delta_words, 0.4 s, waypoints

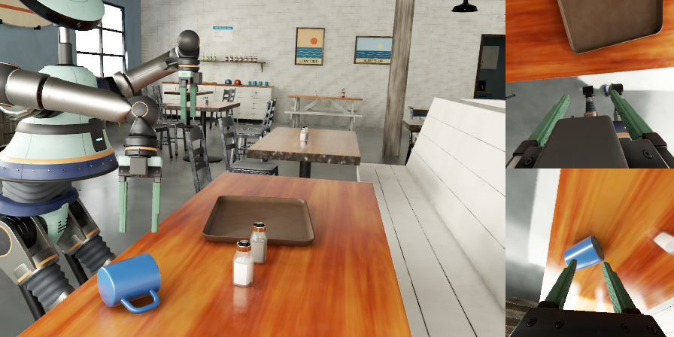R -214 305 876, 2 96 -29, 99 1 11, 50. L -202 139 1498, 0 100 0, -19 0 -98, 80. Camera 439, 1 20 98, 100 -3 0

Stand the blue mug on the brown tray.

R right 2 down 7 near 9 tipnear 1 cw 29 open 30 L right 0
